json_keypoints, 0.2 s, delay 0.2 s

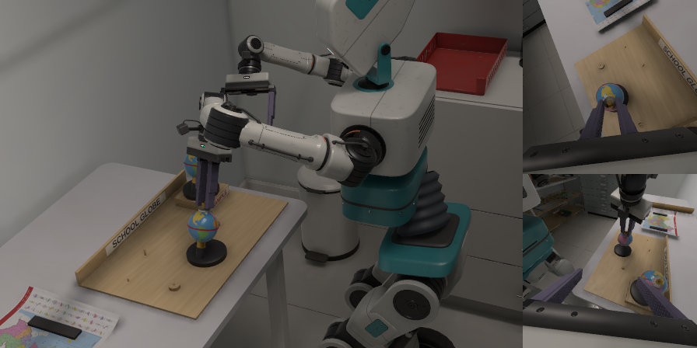R 463 -50 975, -20 73 -65, 98 21 -7, 128. L 455 246 913, 1 40 -92, 92 -37 -14, 27. Base. Camera -430 1705 2018, 38 -77 -52, -92 -39 -8
{"right": {"points": [487.5, -137.5, 1053.5, 391.0, -65.3, 980.3, 535.4, -34.5, 970.1]}, "left": {"points": [452.9, 198.9, 1023.1, 476.1, 237.9, 909.6, 433.2, 255.1, 916.4]}, "base": [0.0, 0.0, 0.000]}

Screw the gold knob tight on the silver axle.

{"right": {"points": [487.5, -137.6, 1053.3, 391.0, -65.4, 980.2, 535.4, -34.6, 969.9]}, "left": {"points": [452.9, 197.5, 1022.8, 464.8, 245.7, 913.1, 444.8, 245.7, 912.7]}}
